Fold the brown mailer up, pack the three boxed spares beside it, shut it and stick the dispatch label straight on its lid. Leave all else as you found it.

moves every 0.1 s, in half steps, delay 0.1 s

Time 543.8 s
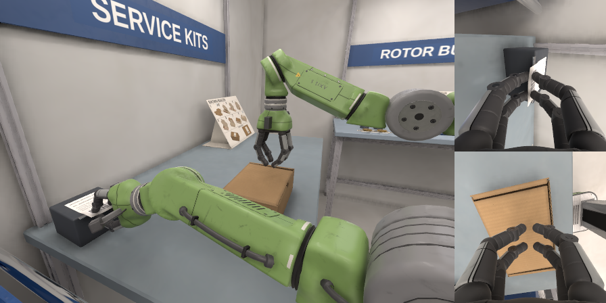C518 R534554395500600499581499441009t518487647i518512647m482512647r482488647e595515355 L430567356421541545465409520000t519509647i518493648m482493648r482508648e540536279

R501498498 Lt500490495i500517491m500516491r500483491
L499498497t500486493i500521488m500520489r500478488
Rr500499500 Li500520489m500519490r500479489
Ri500501500 L502500497t500488494i500519490m500518491
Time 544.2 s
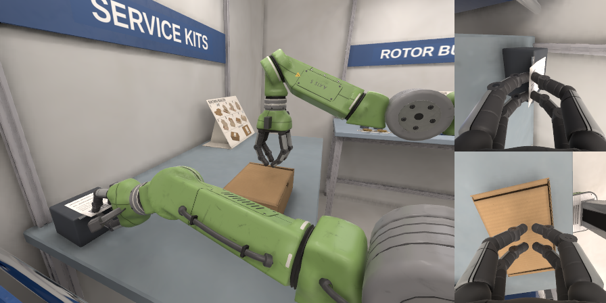C518 R534554395500600499580499441006t518488647i518510647m482511647r482489647e595515355 L430567356421541545465409520000t519507646i518495646m482495646r482507646e540536279

hold
Lr500480490
R483490486502498501500 L503490495
R449476468501496503500 L507472493
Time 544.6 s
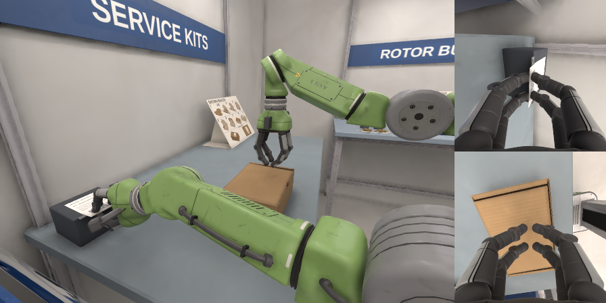C518 R533554394500600500581499441007t518488647i518511647m482511647r482489647e595515355 L430567356421541545465409520000t519507646i518496646m482495646r482507646e540536279

R423470453501492506500 L514452490
R413478446503490507500 L521434487
R410488444503488507500e443492495 L526432484e508500496
R407494444502486508500e441492494 L536436479500498500500e523504484
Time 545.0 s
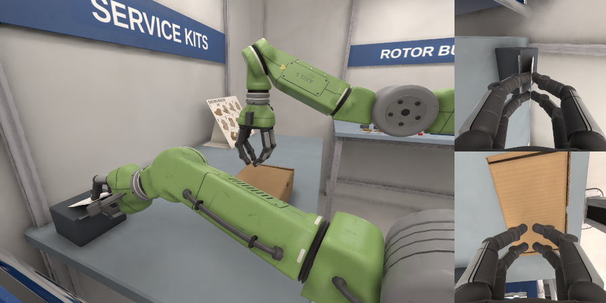C518 R517549385497600501584503446007t518488647i518511647m482511647r482489647e586513355 L433556354421541545464409520000t519507646i518496646m482495646r482506646e542536278

R406496446503482509500 L549448471500496500500e534508479
R406498446506480509500 L566466460498492496500e545512473
R408498447508476510500 L579478452497488493500e554516467
R408498447508474510500 L588482446497486493500e559514463
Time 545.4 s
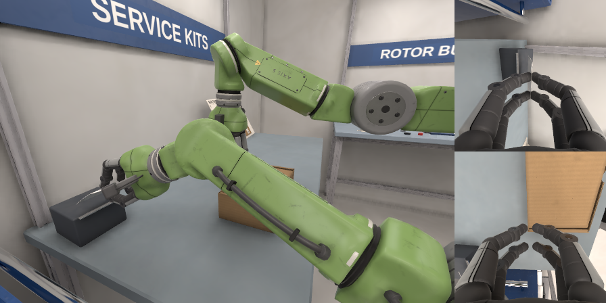C518 R496549374493600503590508458007t518488647i518511647m482511647r482489647e573511353 L445547347420543541462410520000t519507646i518496646m482495646r482506646e550539273

R409500445504478508500 L592486444497486493500e561512457
R407502444502484504500 L592486447499486494500e559508456
R409508445 L590486445496486495500
R412518445497502501500 L590488445496486495500
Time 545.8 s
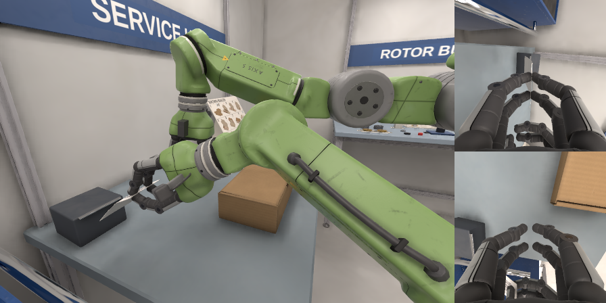C518 R476549362490599505595511472007t518488647i518511647m482511647r482489647e558507349 L464545335418547533456412517000t519507646i518496646m482495646r482506646e564541263

R434520458 L570490458498488496500
R470508480498502503500 L534494479i500517491m500517491r500479489
R495502497
L503498502
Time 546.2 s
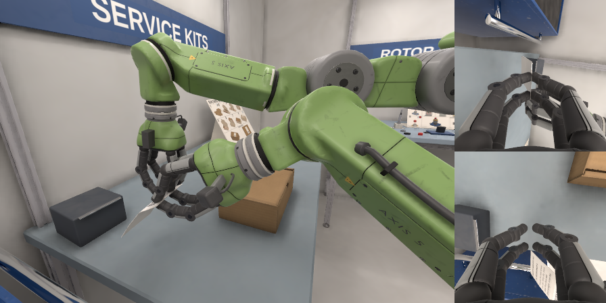C518 R465552355491600504595509470007t518488647i518511647m482511647r482489647e547500346 L475543327417549527453413515000t519507646i518496646m482495646r482506646e572542255

hold
hold
hold
R504498501 L504500501
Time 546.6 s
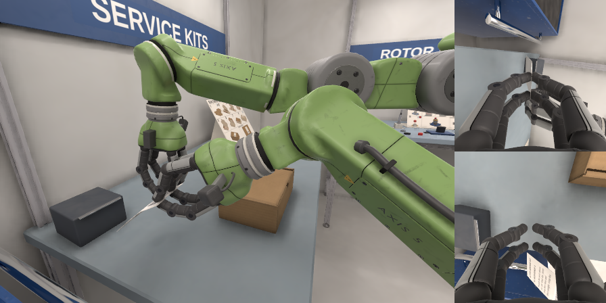C518 R465553355490599503595510470007t518488647i518511647m482511647r482489647e547501346 L475543328417550527453413515000t519507646i518496646m482495646r482506646e572542256

R504498501
hold
hold
L503498499 B499497499
B496489496
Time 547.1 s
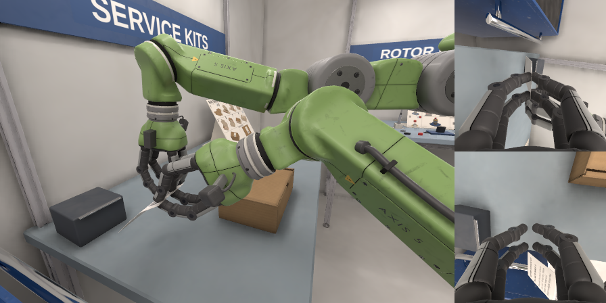C518 R465553355490599503595510470007t518488647i518511647m482511647r482489647e547501346 L476543328417550527453413515000t519507646i518496646m482495646r482506646e572542255

B492477492
B488465488
B484455484
B481447481
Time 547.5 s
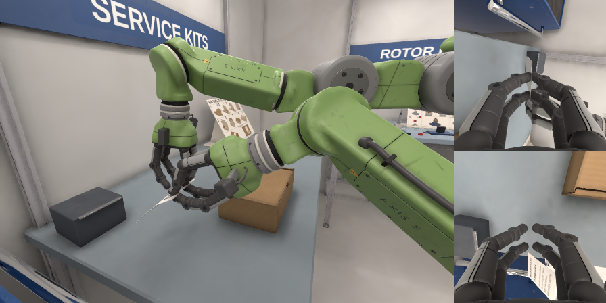C518 R472553364491599504594510468007t518488647i518511647m482511647r482489647e556501354 L482544336418550529453413516000t519507646i518496646m482495646r482506646e578542263

B479441479
B478439478
B479441479
B480444480
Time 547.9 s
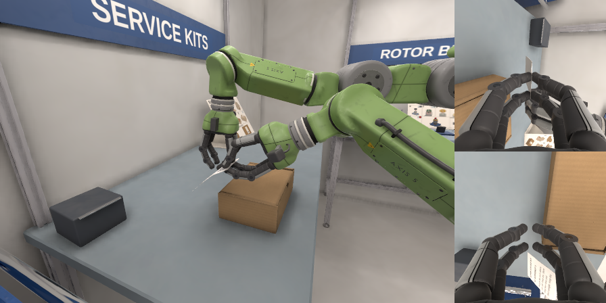C518 R497553392491599504592510462007t518488647i518511647m482511647r482489647e578501375 L506543364420550533454413519000t519507646i518496646m482495646r482506646e596542283

B482450482
B485458485
B489468488
B493479492
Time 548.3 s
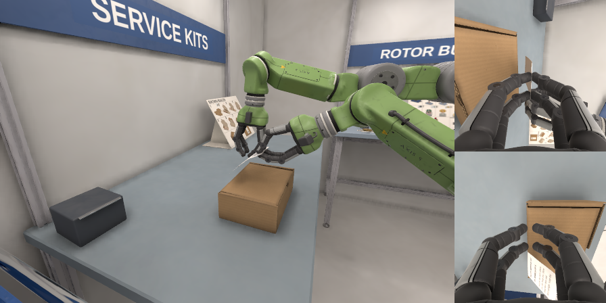C518 R520553414491599504590510457007t518488647i518511647m482511647r482489647e600501393 L527543386422549538456413522000t519507646i518496646m482495646r482506646e612542300

hold
R496500492
hold
hold
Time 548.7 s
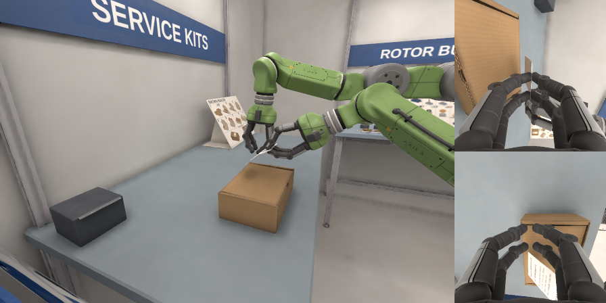C518 R526553419491599504589510456007t518488647i518511647m482511647r482489647e605501397 L532543391422550539456413522000t519507646i518496646m482495646r482506646e616542304

hold
hold
hold
hold
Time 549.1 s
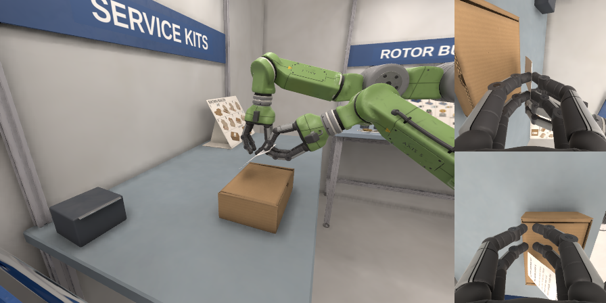C518 R525553419491599505589510456007t518488647i518511647m482511647r482489647e605501397 L531543390422550539456413522000t519507646i518496646m482495646r482506646e616542304

hold
hold
R495496489 L504518501
R489496478 L509536504
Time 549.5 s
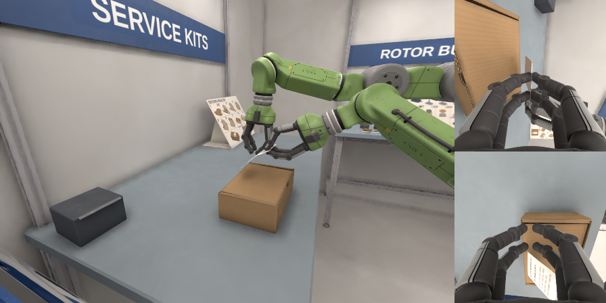C518 R525553419491599505589510456007t518488647i518511647m482511647r482489647e605501397 L531543390422550539456413522000t519507646i518496646m482495646r482506646e616542304

R477500453 L513546502
R468508430 L515548496
R471516422 L516546491
R481524429 L513540492
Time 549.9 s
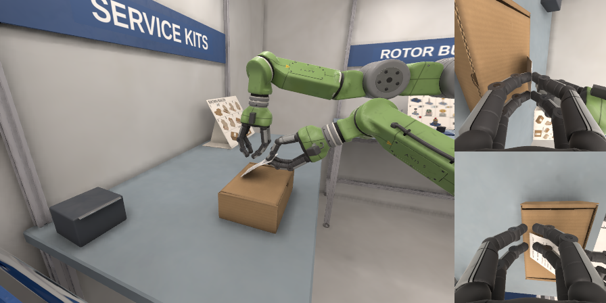C518 R520553410491600505589510456007t518488647i518511647m482511647r482489647e601498393 L534553391422550539456413522000t519507646i518496646m482495646r482506646e618544301

R493532454 L511524495
R501538477
R506534492
R506526499
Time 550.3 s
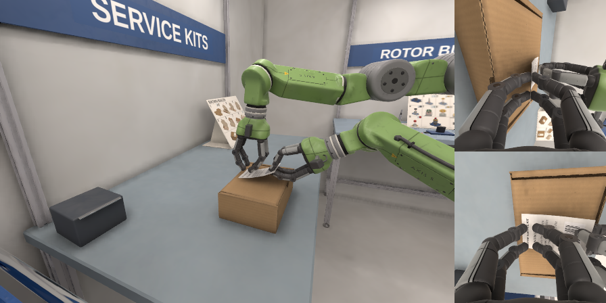C518 R517560399491600505589510456007t518488647i518511647m482511647r482489647e600500388 L535558389422550539456413522000t519507646i518496646m482495646r482506646e619545299

R504524501 L502498501
R503522499
R504522501
hold
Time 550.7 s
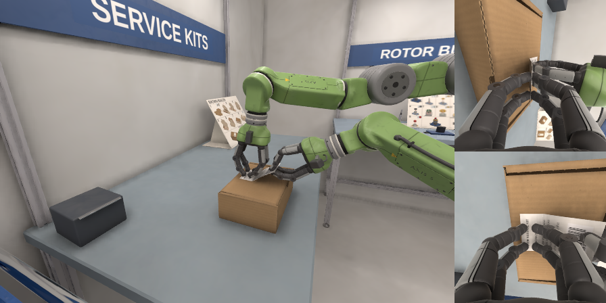C518 R517564398490599505589511456006t518488647i518510646m482510645r482489647e600502388 L535558389422550539456413522000t519507646i518496646m482496646r482506646e619545299

Ri500502502m500503502
Ri500503502
Lt500491495i500513493m500512494r500483491
Rt500500499i500504502 Lt500497498i500505498m500504498r500494497
Ri500504503m500504503 Lt500501500i500499500m500499500r500501500
Ri500505503m500505503r500499501 Lt500501500i500499500m500499500r500501500
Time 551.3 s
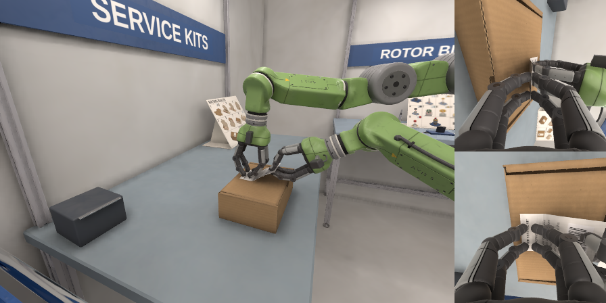C518 R517564398490599505589511456005t518489646i518509645m482509645r482489646e600501388 L535558389422550539456413522000t519508646i518496646m482495646r482507647e619545299

Lt500502500i500498500m500498500r500502500
Ri500506503m500506503 Lt500503500i500498500m500498500r500502500
Rr500499500 Lt500506500i500492500m500493500r500506500
Rt500500501i500507504m500507504 Lt500504500i500491499
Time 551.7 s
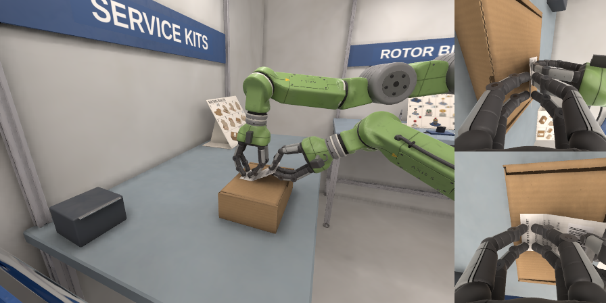C518 R517564398490599505589511456005t518489646i518509646m482509646r482489647e600501388 L536558389422549539456413522002t519511646i518493647m482492646r482510647e619545299

Li500491499
Li500493500
Ri500507503m500507503 Li500496500
L501500498i500498500m500499500
